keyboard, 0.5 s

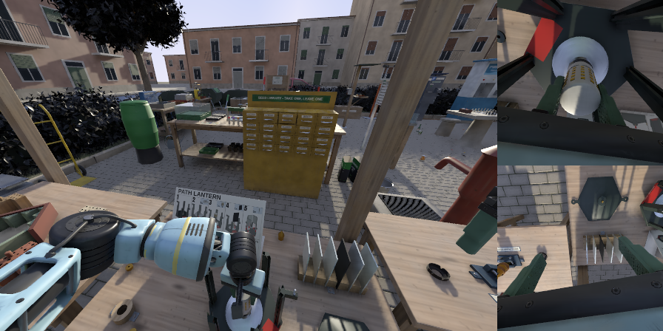R 405 229 170, 1 100 0, -100 1 4, 110. L -15 575 256, 1 100 2, -95 0 32, 47. Base. Camera 1433, 0 47 88, 100 0 0

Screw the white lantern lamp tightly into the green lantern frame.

L> f1 e59 x3
